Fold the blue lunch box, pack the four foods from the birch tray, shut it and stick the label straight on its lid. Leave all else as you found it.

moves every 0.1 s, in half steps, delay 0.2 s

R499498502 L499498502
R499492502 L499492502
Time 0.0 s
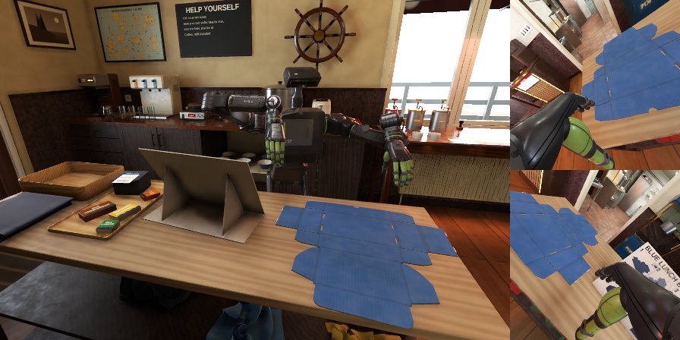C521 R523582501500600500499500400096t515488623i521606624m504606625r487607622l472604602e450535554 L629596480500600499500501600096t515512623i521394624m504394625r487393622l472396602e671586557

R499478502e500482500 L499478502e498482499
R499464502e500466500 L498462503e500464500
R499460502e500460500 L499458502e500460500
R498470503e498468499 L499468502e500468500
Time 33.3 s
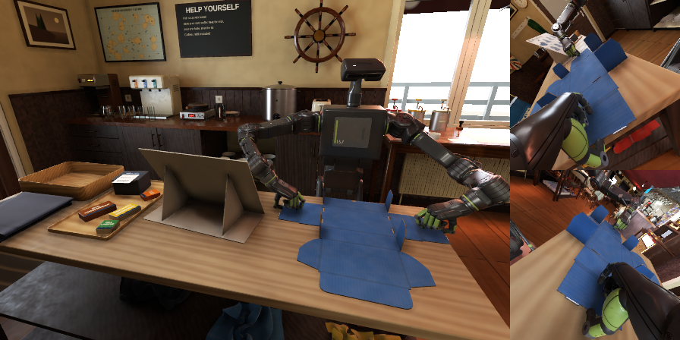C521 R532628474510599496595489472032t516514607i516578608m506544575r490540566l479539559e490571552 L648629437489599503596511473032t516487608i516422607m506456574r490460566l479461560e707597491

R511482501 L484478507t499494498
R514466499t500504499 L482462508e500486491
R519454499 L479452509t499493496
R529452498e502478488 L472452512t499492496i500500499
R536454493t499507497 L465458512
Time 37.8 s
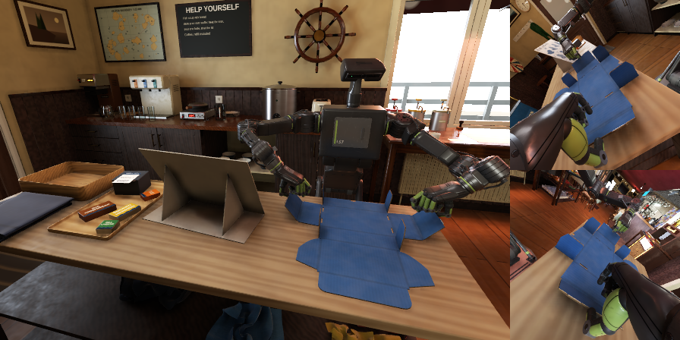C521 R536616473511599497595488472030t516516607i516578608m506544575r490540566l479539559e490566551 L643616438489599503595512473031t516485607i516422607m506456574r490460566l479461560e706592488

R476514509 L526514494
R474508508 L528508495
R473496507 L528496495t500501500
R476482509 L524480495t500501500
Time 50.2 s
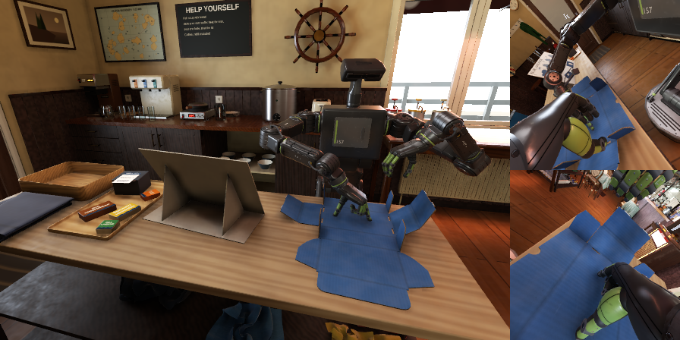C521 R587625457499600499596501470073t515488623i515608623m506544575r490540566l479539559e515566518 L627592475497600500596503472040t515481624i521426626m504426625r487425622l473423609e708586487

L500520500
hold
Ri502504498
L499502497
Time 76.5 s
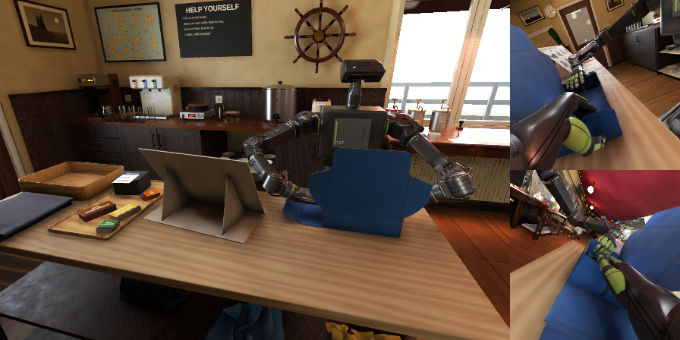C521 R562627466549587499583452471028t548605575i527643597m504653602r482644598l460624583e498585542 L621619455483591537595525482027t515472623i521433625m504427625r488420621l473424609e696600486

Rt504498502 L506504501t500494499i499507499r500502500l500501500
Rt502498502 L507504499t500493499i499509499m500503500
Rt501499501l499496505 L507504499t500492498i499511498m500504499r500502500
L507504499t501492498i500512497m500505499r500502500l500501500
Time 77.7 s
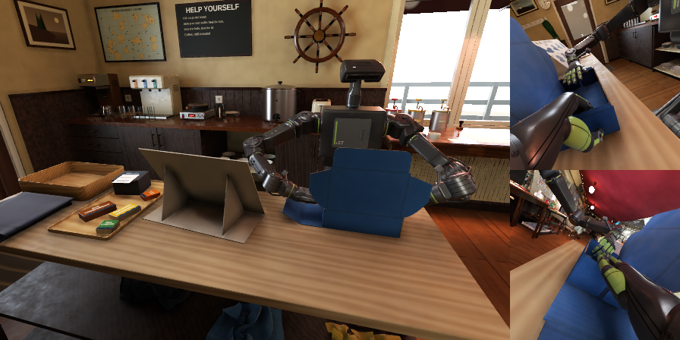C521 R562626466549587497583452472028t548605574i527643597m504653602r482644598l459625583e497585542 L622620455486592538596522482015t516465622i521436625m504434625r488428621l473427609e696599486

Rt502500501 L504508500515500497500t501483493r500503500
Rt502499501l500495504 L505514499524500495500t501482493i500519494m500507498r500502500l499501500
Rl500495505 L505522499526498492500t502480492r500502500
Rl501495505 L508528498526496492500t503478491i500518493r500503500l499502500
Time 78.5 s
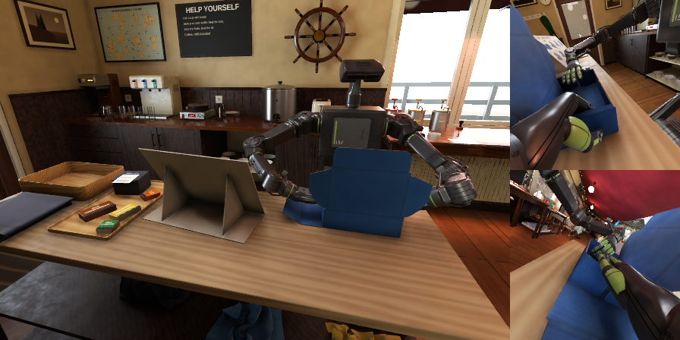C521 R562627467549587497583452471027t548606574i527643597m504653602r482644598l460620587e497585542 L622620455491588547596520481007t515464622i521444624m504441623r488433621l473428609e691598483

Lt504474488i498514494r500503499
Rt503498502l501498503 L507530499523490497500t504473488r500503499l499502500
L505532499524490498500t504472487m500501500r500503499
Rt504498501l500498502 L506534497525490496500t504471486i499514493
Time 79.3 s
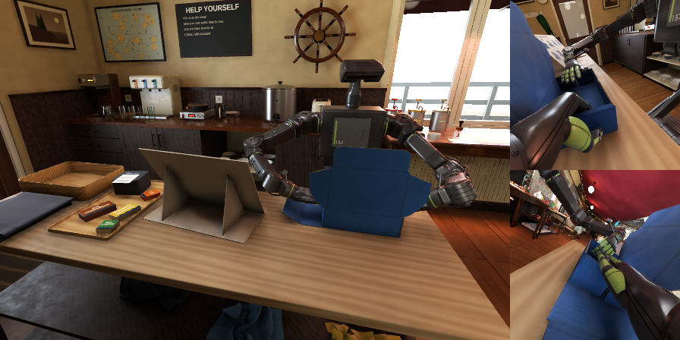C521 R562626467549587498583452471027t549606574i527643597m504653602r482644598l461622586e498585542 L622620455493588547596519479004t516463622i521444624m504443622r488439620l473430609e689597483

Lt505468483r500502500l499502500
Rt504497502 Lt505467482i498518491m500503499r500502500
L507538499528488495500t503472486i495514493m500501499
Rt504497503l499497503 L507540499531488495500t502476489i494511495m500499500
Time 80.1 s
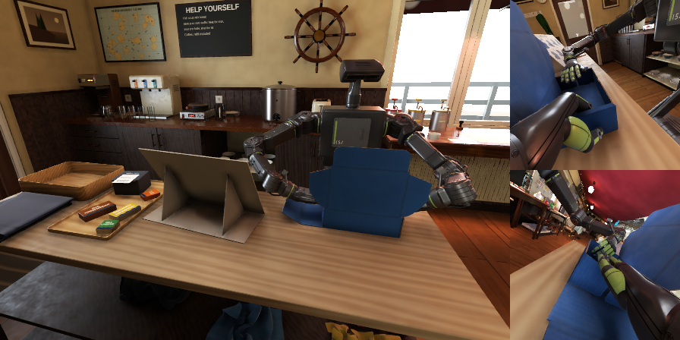C521 R562626467549587498583453471027t549606574i527643597m504653602r482644598l460623585e498585542 L622621455493588548596519479005t516463622i521444624m504442623r488442620l473431609e689597483

Rt503497503 Lt501487496
Rt504497503 Lt501488496i499506498m500499501
Lt501489496i500505498
Rl500499502 L507536499523488497500t501494498i500502499m500499500
L507530499513488498500t500499500i500499500m500500499l500499500
L509520500506488501500t500502500i500497500m500498499r500498500l500497500
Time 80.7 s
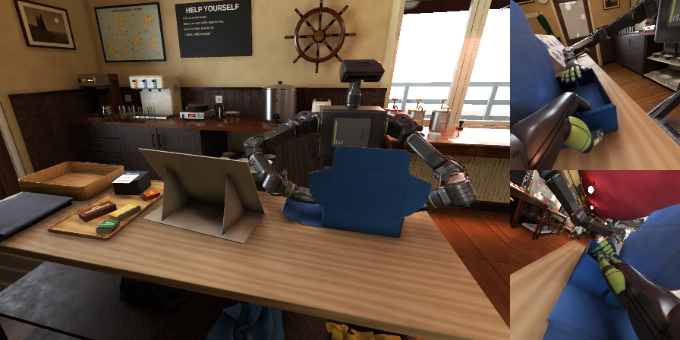C521 R562626467549587498583452471028t549606575i527643597m504653602r482644598l460624584e498585542 L622621455492588547596520479008t516465622i521444624m504439624r488441621l473431609e689597483

Rl499498502 L508510502500490504500t499504500i500495500m500496500r500495500l500495500
Rt503498502l499497503 L509498505494492506500t499512501i500484501m500488501r500489500l500491500
Rl499496504 L507484504489492507500t499516502m500489502r500489500l500490500
Rl498497503 L505466503481494510500t499511502r500489500l500491500
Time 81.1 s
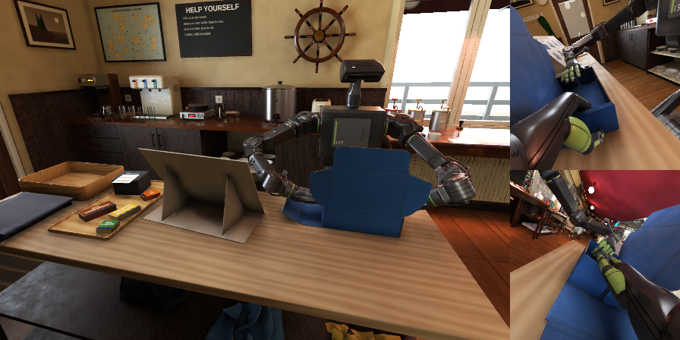C521 R562626466549587497583452472028t551605575i527643597m504653602r482644598l461624584e497585542 L622621455489591539596520480024t515472623i521434625m504432624r488434621l472423609e694599485

Rt502498501l498497503 L501450503475498507500i500496500m500496501l500496500e532482504
Rl498498502 L497434498472500500500i500498500l500504500
Rl498498501 L493424492473502494500
Rt502499501 L470434492475502488500l500505500
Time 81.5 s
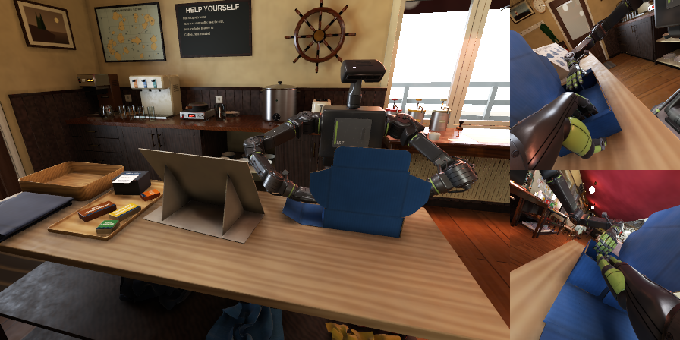C521 R562626466549587497583452472029t550605575i527643597m504653602r482644598l461622586e497585542 L623609454486597520596518477039t515480624i521426625m504426625r488425621l472420609e700595486

L436454498478502483500
Rt502500501l497499500 L411472502479502481500
Rt500500501 L401478504479502481500
L425486503485502487500
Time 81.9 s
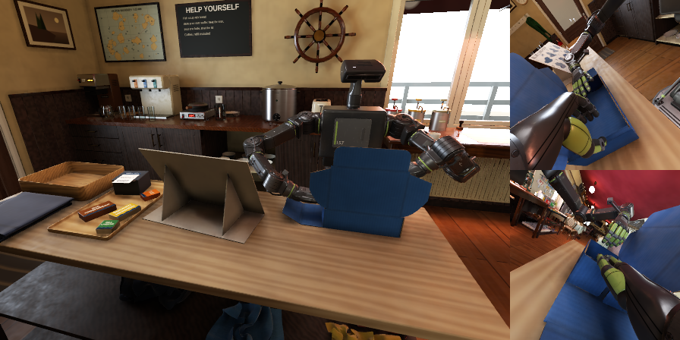C521 R562626466549587497583452472028t550605575i527643597m504653602r482644598l461622586e497585542 L611601453497600505596504474040t515480624i521426625m504426625r488425621l472423609e690587479

Rt501499501l498499500 L467494502492500493500
Rt503498501l498499499
Rt504498500l498500498
Rt504498501l499500497
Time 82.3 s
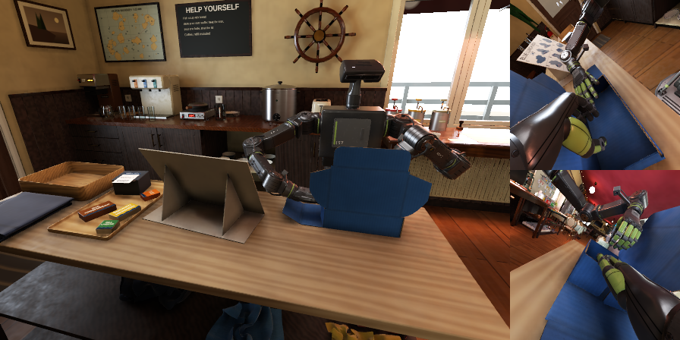C521 R562626467549587496583452472028t551606574i527643597m504653602r482644598l460623586e497585543 L602599454504600498596495474039t515480624i521426625m504426625r488425621l472423609e681584476

Rl499500498 L500498500
Rl499500497
Rt503497503l499498499
Rl499500499
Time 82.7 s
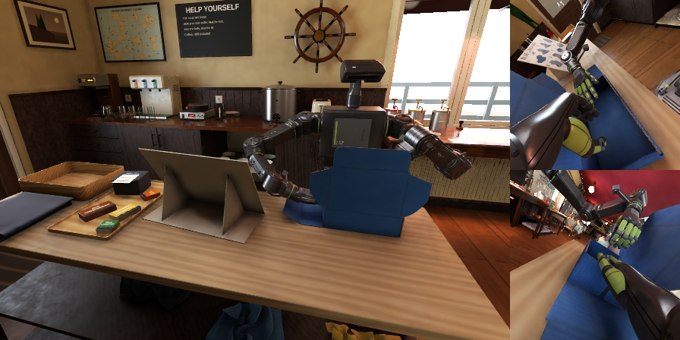C521 R562627467549587499583453471027t552606572i527643597m504653602r482644598l459624581e497585542 L602599453504600498596496474040t515480624i521426625m504426625r488425621l472423609e681584476

Rt501497504l499499501
R501512505t502496504l499500501 L502506501t500508500i500493500m500492500r500493501l500493500
R501488505t502496505l499499503 L502528501t500515500i500485500m500485500r500485501l500486500
R497462505501500503500t502497505 L502552504
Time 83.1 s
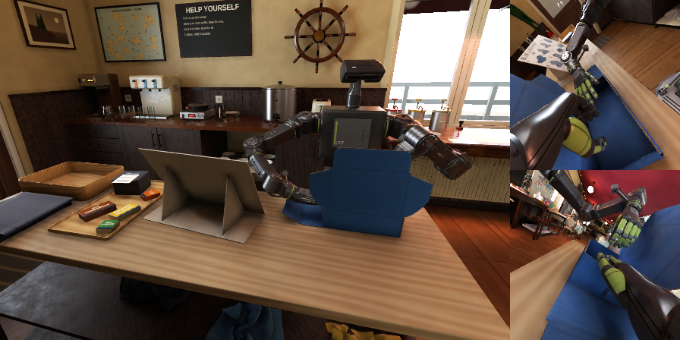C521 R562627467549587500583453470028t551605573i527643597m504653602r482644598l459624581e497585542 L602600453504600498596496474046t515484624i521423625m504422625r488422622l472419609e681584476

R483438506497500505500t503498503l500499503 L504560505
R462426506493500508500t501501499l501499502e480454514 L504554505l501498499
R443426507491500511500t501501497l502499502 L501532505
R432428507488500514500t501501497 Ll500499500
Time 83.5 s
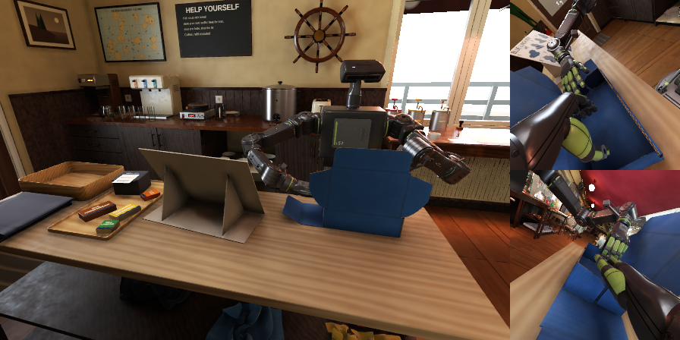C521 R556614468545589497585456472031t554603577i527643597m504653602r482644598l459623584e494578544 L602612454504600498596496474069t515495624i521411625m504411625r488411622l473410609e684590478

R425428506488498514500
R433434505490498513500
R461460503495500509500
hold
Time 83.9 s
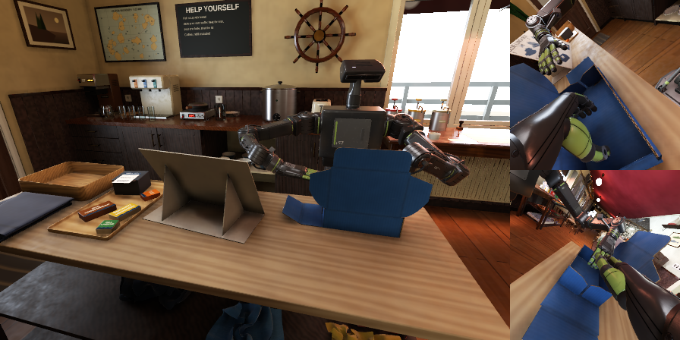C521 R540600468536593490589462475030t555604574i527643597m504653602r482644598l460622585e491570549 L602613454504600498596496474069t515495624i521411625m504411625r488410622l472408608e684591479

hold
hold
hold
L503498502
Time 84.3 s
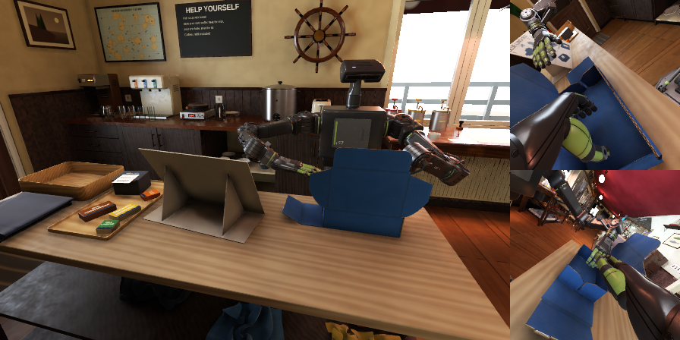C521 R540600468536593490589463475030t555604574i527643597m504653602r482644598l460622585e490570550 L602613454504600498596496474069t515495624i521411625m504411625r488410622l472408608e684591479

R503498502 L504498505
hold
L503498502
hold
hold
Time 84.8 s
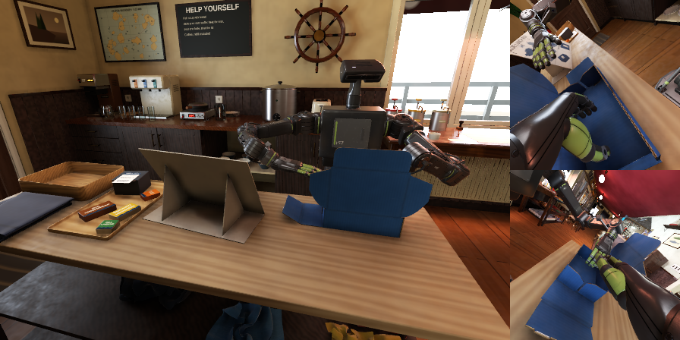C521 R540600468536593490589463475030t555604574i527643597m504653602r482644598l460622585e490570550 L602613454504600498596496474069t515495624i521411625m504411625r488410622l472408608e684591479

Rt501500500
Rt513491505i499495506m500497503r500500501
Rt523465522i497487513m500486512r501494507l501499502
Rt512435540i495472523m500474519r503483515l504494508
Rt476412545i496471520m500463519r504475519l508488513
Rt445415531m500471513r504476515l509486513
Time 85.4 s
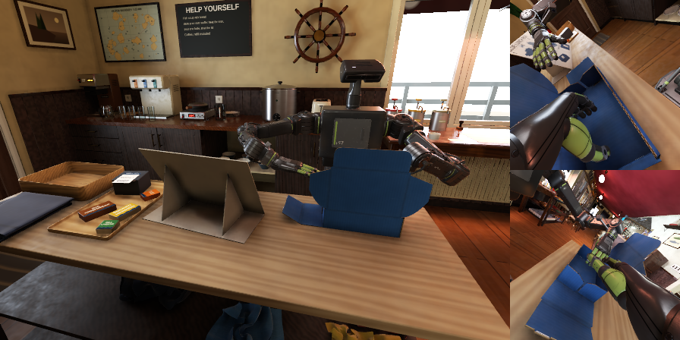C521 R540600468536593490589463475054t576561602i523625614m504634617r484634608l463620589e490570550 L602613454504600498596496474069t515495624i521411625m504411625r488410622l472408608e684591479

Ri499487506m500481505r503483509
Rt470470499m500490501r502487505l504495504
Rt489488497r501491503l502496503
Rt492495499
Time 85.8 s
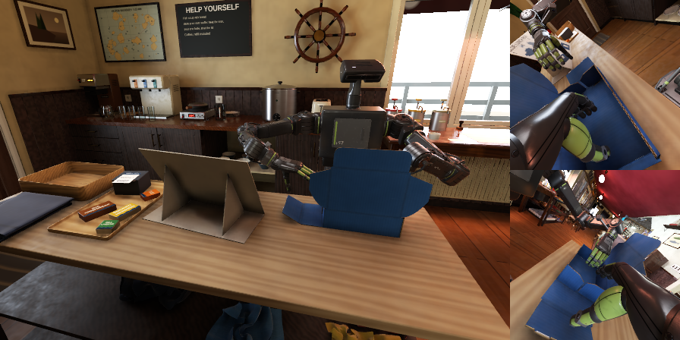C521 R540600468536593490589463475096t523492624i522607623m504609625r487613620l470608600e490570550 L602613454504600498596496474069t515495624i521411625m504411625r488410622l472408608e684591479

R491502508498500499500t494515501i500483502m500487501r500486500l502489506 L502516501
R471512518499500497500m500487500r500487500 L502546501
R456518525500500496500t498514501i500485501m500488500r500489500l501491504 L502558504
R450520527499500495500i500490500m500489500r500488500l500491504e490504529 L502546504
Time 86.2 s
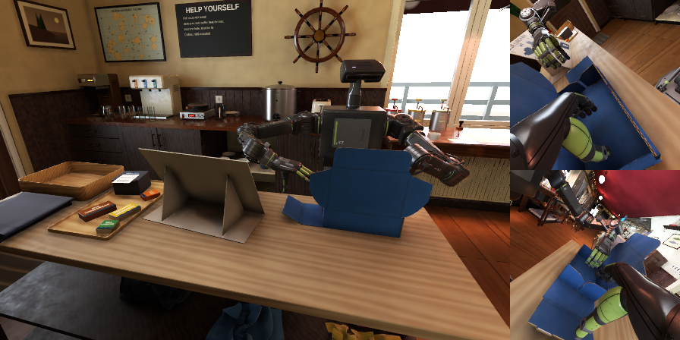C521 R537601470537592490589462475083t516497624i521593626m504597626r488598622l472598605e490570552 L602617454504600498596496474069t515495624i521411625m504411625r488410622l472408608e685593480

R462516522i500489500m500488500r500488500l500492503 L502534501
R484506512t500501498i500489500m500488500r500489500l500485502 L502530501
Rt500508500i500490500m500488500r500488500l500487501 L504530500
R502500497t500511500i500495500m500495500r500495500l500490499 Li500498501m500497501
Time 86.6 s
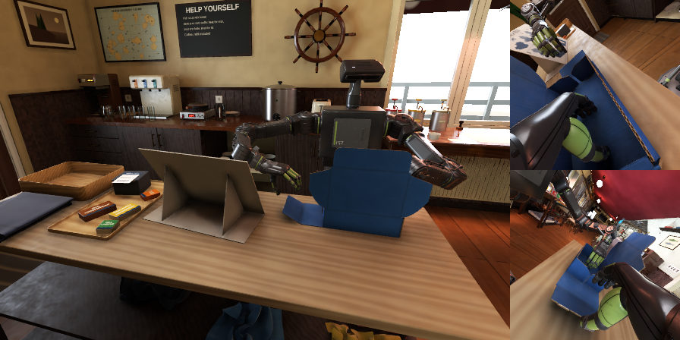C521 R529604475539591489588459476061t515505625i521579626m504582625r488583622l473583610e488571557 L602624454501600498596498474068t515495624i521413625m504413624r488410622l472408608e685597482

Rt500510500i500497500m500495500r500495500l500498499 L504528500
Rt500509500m500497500r500497500l500499500 Li500497501
Rt500501500i500497500 Lm499496502
Rt501507499i500494499m500496499
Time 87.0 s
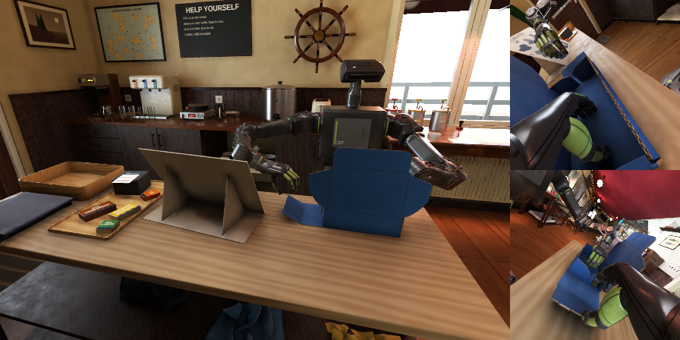C521 R529605474539591489588460476045t515515625i521575626m504576625r488577622l472578609e488571556 L602624454500600499596500473068t515495624i521412625m504413625r488410622l472408608e686597482

Rt500504499i500498499m500499499
Rt500502500i500502500m499500500 Li499496500m499495501
Rm500501500
Li499495500
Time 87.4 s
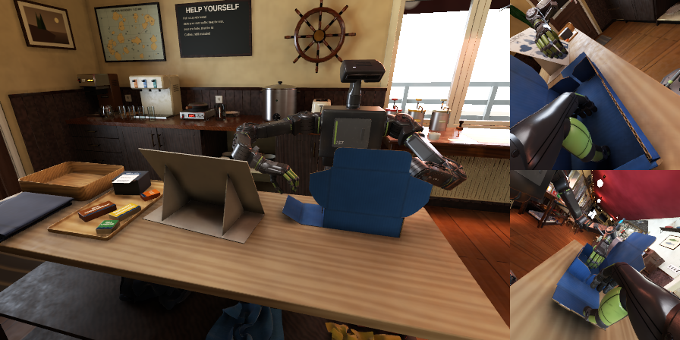C521 R530605474539591489588460476039t515520624i521573625m504574625r488575622l472577609e488571556 L602624454499600499596500473068t515495624i521412625m504412625r488410622l472408608e686597482

Lm499494501
hold
Rm500500501 Li499495500
hold
R498500499 Lt501501500i500494500m499494502
R497502498 Lm499493502
R496502495
hold
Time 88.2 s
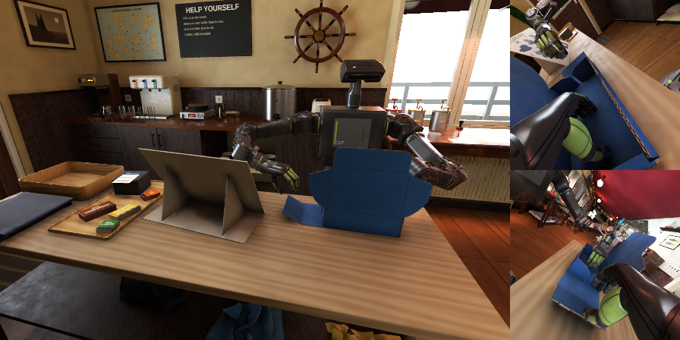C521 R529605474539591489588460476041t515519625i521574626m504574626r488575622l472577609e488571556 L602624454499600499596500473069t515496624i521412626m504412625r488410622l472408608e686597482

hold
Lt499500500
R500502500 Li499494500m499493502
R500530500
R500564500
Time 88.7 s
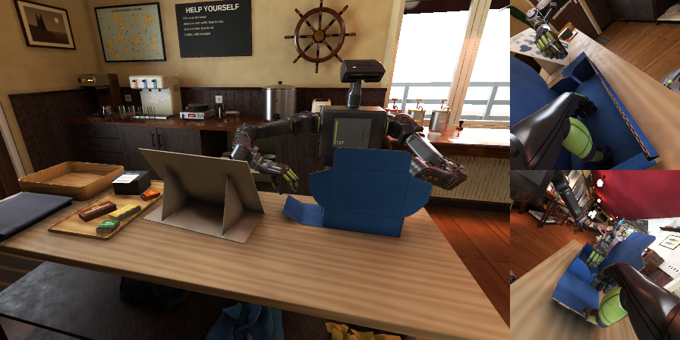C521 R529606474539591489588460476041t515519625i521574626m504574626r488575622l472577609e488571556 L603624454499600498596500473070t515496624i521411626m504411625r488410622l472408608e686597482

R500572500 Lm499493501
R498558499 Li500494499
R499534497
Lm499492501
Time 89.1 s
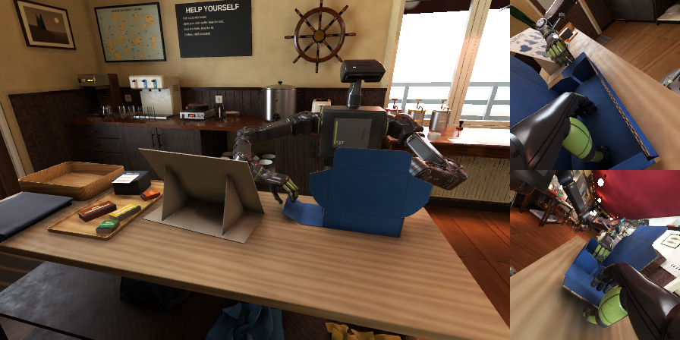C521 R529618474539591489588459476041t515519625i521574626m504574626r488575622l472577609e489577556 L603624454499600498596500473070t515496624i521411626m504411625r488410622l472408608e686597482

Li499493499
hold
Rt500505500i500496500m500496500r500496500l500498500
R504498498t500506500i500494500m500494500r500495500l500496500 Li500496499
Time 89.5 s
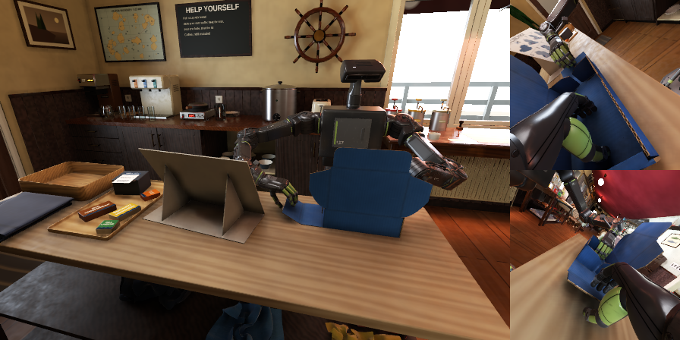C521 R529620474539591489588460476041t515519625i521574626m504574626r488575622l472577609e490577555 L603624454499600498596500473072t515496624i521409625m504411625r488410622l472408608e686597482

R509496496501500503500t500506500r500494500 Li500499500
R512494495t500505500i500494500m500494500r500494500l500496500 Lt500498500i501500500m499491503
R512494495501500503500t500505500i500494500m500494500r500494500l500495500 Li500501500
R512494495501500503500t500505500i500494500m500494500r500494500 Lt501498500i501502500
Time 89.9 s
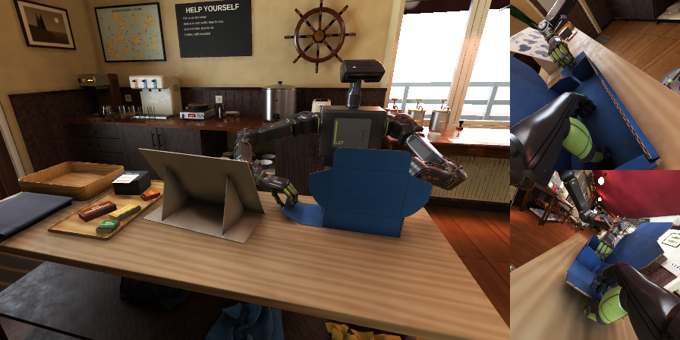C521 R531619474538592489589461475026t515526625i521567626m504567626r488568622l472572610e490577555 L602624454500600498596500473073t515497624i521406625m504412624r488410622l472408608e686597482

R512494495501500503500t500505500i500494500m500494500r500494500l500495500 Li501503500m498490503
R512494495501500503500t500502500i500494500m500494500r500494500l500495500e499488497 Li501504501
R512494495t500499500i500494500m500494500r500494500l500494500 Lt500498500i500504501
R512492495501500503500i500494500m500494500r500494500l500494500 Li500504501m498488503
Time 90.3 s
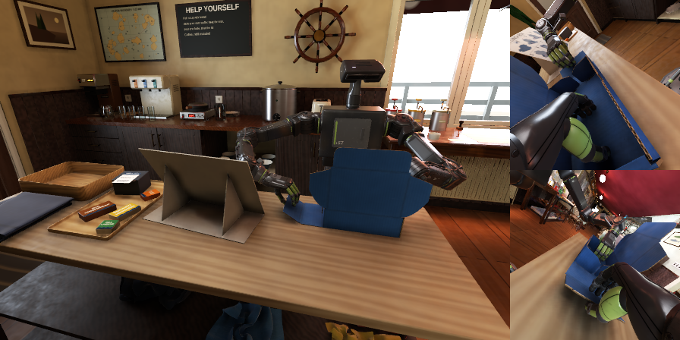C521 R533618473536593490590463475015t515530625i521560626m504559626r488561622l472566610e490576554 L602624454500600498596500473071t515496624i521407625m505412624r488410622l472408608e686597482

R514494496i500494499m500494499r500494500l501494500 Lt500499500i500505501
R514494496501500503500i500494499m500494499r500494500l501494500
R512494495t500507498i499498499m500499499r500493500l500490500 Lt500501500i500506500m498487503
R513494494501500503500t501514497i499496499m500499499 Li500506500
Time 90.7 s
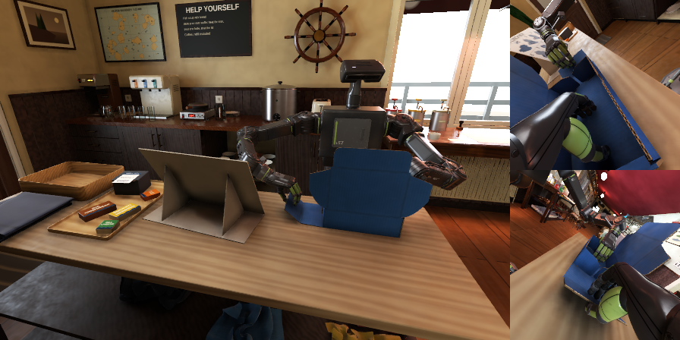C521 R535617472534593490590464475011t515527625i521553625m504553625r488554622l473559610e490575554 L602624454499600498596500473070t515495624i521408625m504413625r488410622l472408608e686598482

R515494495501500503500t502520494i499494497m500499498 Li500507500m497486503
R515494495501500503500t502519494i500493497m500497498 Lm497485503
R512494495501500503500i500492497m500496499r500496498
R512494495r500495497l501499500 Lm497485502
